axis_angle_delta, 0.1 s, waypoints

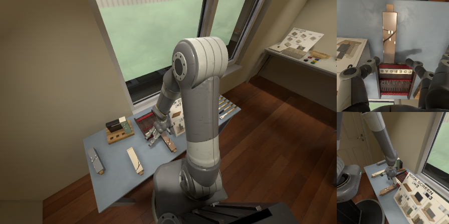R 417 74 115, 0 0 -100, -33 94 0, 69, tips 0 -47 175, 30 124 157, 0 45 178, -30 123 158. Base. Camera 14 138 873, 61 -16 -78, -25 -97 0

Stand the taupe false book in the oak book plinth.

position: 0.9 0.0 -0.6; rotation: 0.25 -0.44 -0.86 0.1; gripper: 6.2; thumb: 0.0 0.5 0.0; index: 0.0 0.0 0.0; middle: 0.0 -0.5 0.0; ring: 0.0 0.1 -0.2
base: 0.0 0.0 0.0
